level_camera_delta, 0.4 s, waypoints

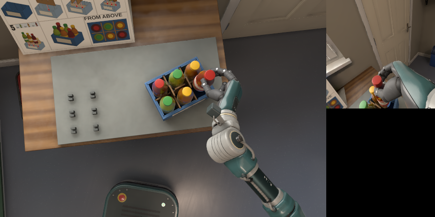R 128 874 183, -48 64 60, 78 0 62, 21, tips 15 27 124, 23 63 125, 7 63 125, -11 43 56, -22 42 51. Base. Camera 1155, 0 99 11, 100 0 0

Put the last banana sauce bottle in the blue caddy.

R504537497500500500485t503518495i499489496m499493497r500500500l500500500 B500500500
